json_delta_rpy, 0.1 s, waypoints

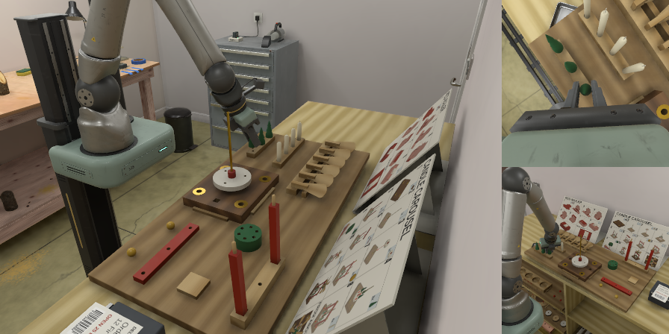R 433 181 928, 21 39 -90, 86 -50 -2, 22. Base. Camera 903 -687 1381, -42 77 -48, 88 48 -1

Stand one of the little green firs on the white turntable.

{"arm": {"position": {"x": -4.6, "y": -23.2, "z": 23.0}, "rotation": {"roll": 0.2, "pitch": -0.1, "yaw": -0.4}, "grip": 0.00}}
